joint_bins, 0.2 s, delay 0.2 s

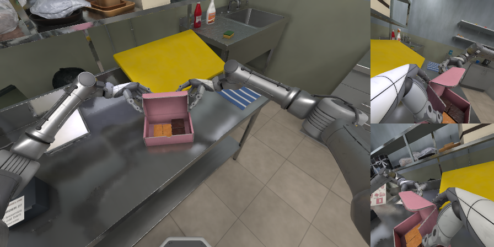R joints 61 38 -56 77 122 -46 -1, 684 8 1002, -46 65 -61, 76 65 11, 70, tips 11 7 134, 26 93 136, 7 93 136, -10 44 71. L joints 36 44 -22 92 101 -60 11, 666 166 1004, -32 -72 -61, -87 47 -10, 48, tips 11 -6 134, 16 -94 135, 7 -47 80, -11 -44 72. Torso joints 783. Base. Head 0 49. Camera 135 1 1479, 66 0 -75, 0 -100 0

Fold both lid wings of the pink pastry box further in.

128 127 128 128 128 128 128 161 127 127 128 128 127 128 128 126 128 128 128 128 128 128 128 128 128 128 128 118 127 132 128 128 130 128 128 128 128 128 128 128 128 128 128 128 128 128
